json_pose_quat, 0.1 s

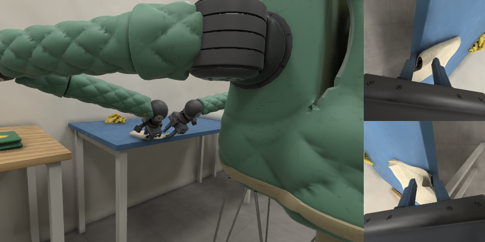R 672 -118 817, 68 22 -70, -71 -1 -70, 34. L 670 0 817, 68 -25 -69, 71 1 70, 34. Base. Camera -148 554 1040, 72 -68 -14, -68 -73 4
{"right": {"position": [0.672, -0.118, 0.817], "rotation": [0.337, -0.684, 0.616, -0.196], "gripper": 0.034}, "left": {"position": [0.670, 0.000, 0.817], "rotation": [0.351, 0.679, 0.618, 0.183], "gripper": 0.034}, "base": [0.000, 0.000, 0.000]}

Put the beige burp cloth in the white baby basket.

{"right": {"position": [0.670, -0.118, 0.822], "rotation": [0.340, -0.683, 0.615, -0.197], "gripper": 0.028}, "left": {"position": [0.668, 0.001, 0.822], "rotation": [0.351, 0.680, 0.616, 0.186], "gripper": 0.028}}
